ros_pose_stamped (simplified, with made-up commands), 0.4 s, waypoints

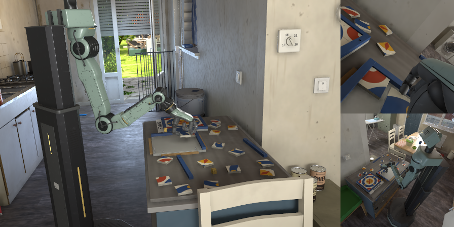R 366 -404 54, 1 0 -100, 74 -67 0, 31, tips 21 22 132, 21 91 133, 8 54 75, -14 52 68. Base. Camera -811 -1397 617, 70 65 -27, 67 -74 -5
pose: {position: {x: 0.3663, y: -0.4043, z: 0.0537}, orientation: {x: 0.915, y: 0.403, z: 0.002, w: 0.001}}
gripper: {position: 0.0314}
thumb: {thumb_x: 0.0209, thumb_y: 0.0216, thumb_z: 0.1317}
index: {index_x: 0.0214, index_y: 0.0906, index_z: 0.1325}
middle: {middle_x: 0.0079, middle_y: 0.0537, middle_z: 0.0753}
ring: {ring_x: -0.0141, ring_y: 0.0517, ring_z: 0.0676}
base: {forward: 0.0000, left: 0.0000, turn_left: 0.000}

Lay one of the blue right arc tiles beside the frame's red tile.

pose: {position: {x: 0.3670, y: -0.4032, z: 0.0338}, orientation: {x: 0.915, y: 0.403, z: 0.007, w: 0.012}}
gripper: {position: 0.0161}
thumb: {thumb_x: 0.0214, thumb_y: 0.0285, thumb_z: 0.1306}
index: {index_x: 0.0222, index_y: 0.0838, index_z: 0.1308}
middle: {middle_x: 0.0079, middle_y: 0.0537, middle_z: 0.0752}
ring: {ring_x: -0.0142, ring_y: 0.0518, ring_z: 0.0677}
base: {forward: -0.0001, left: 0.0000, turn_left: 0.000}
